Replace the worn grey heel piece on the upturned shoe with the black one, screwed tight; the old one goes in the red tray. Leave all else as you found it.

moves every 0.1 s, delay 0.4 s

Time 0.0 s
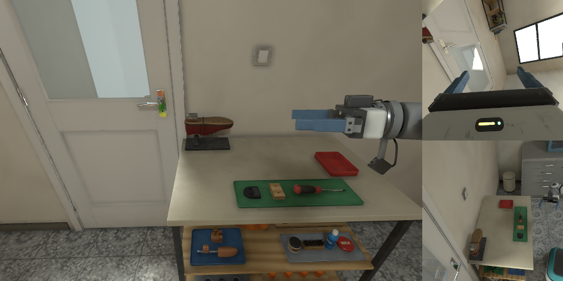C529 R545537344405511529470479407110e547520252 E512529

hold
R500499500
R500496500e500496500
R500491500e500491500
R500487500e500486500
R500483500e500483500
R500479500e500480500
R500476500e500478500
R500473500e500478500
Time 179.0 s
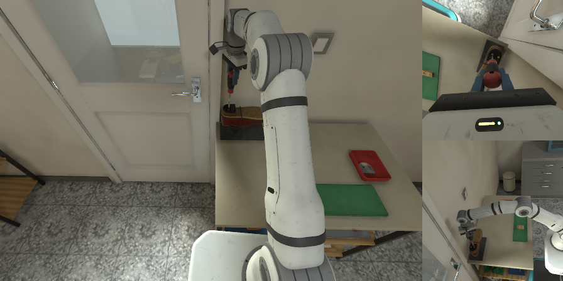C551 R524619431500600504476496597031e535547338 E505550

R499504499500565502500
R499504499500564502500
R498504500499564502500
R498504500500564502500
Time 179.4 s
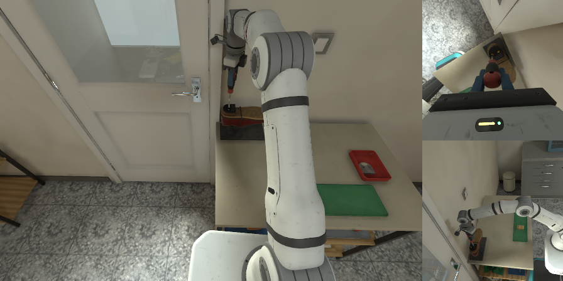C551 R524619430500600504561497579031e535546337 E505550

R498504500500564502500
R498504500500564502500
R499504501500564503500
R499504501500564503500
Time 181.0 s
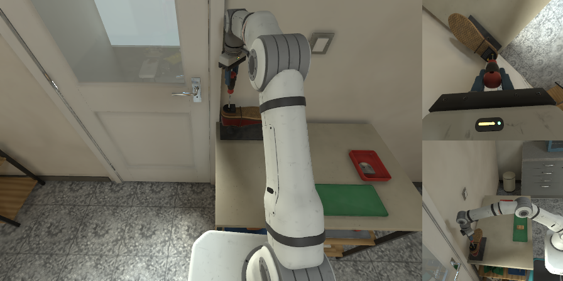C551 R523619431500600503430502428031e534547338 E505550

R500500498500438498500
R500499498500438499500
R501499498500438499500
R502500498500438498500
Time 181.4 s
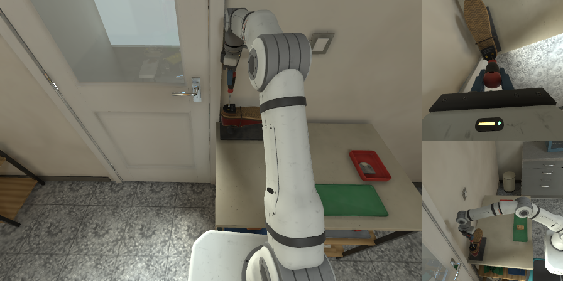C551 R523619430500600503496503400031e534547337 E505550

R502500498500438498500
R502499499500438498500
R502499499500438498500
R502499500500438498500
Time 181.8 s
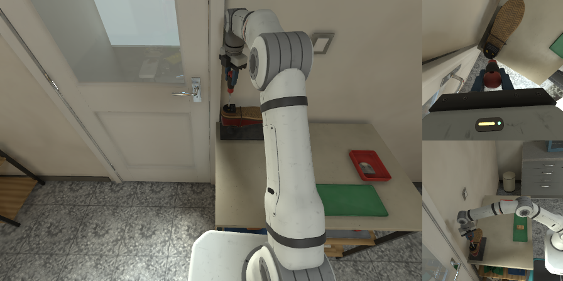C551 R523619430500600504575503434031e535546337 E505550

R502499500500438498500
R501499501500438498500
R501500501500438498500
R501500501500438498500
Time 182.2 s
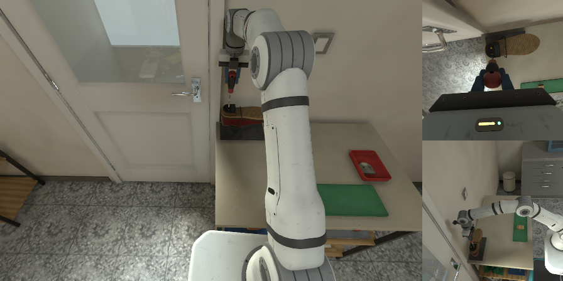C551 R524619429500600504599500515031e535545336 E505550

R501500501500438498500
R500499502500438498500
R500499502500438498500
R499500501500437498500
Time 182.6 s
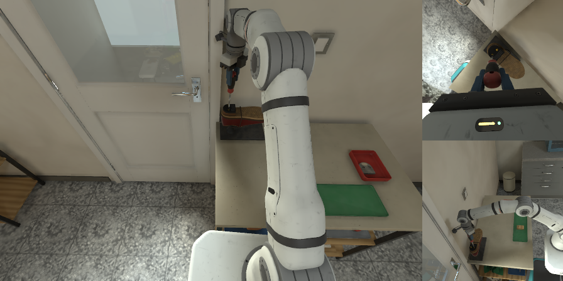C551 R524619430500600504551497586031e535546337 E505550

R499501501500437498500
R499502501500441498500
R499503501500457499500
R500505501500475500500
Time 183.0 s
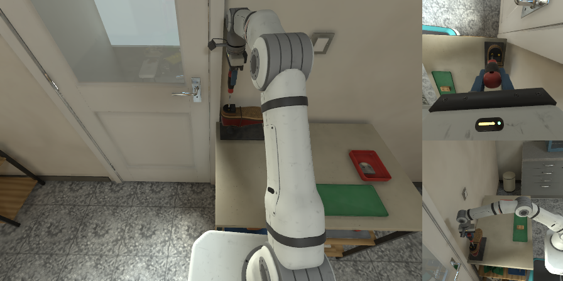C551 R524619431500600503466497594031e535547337 E505550

R500504500501490500500
hold
hold
R500504501500500500500
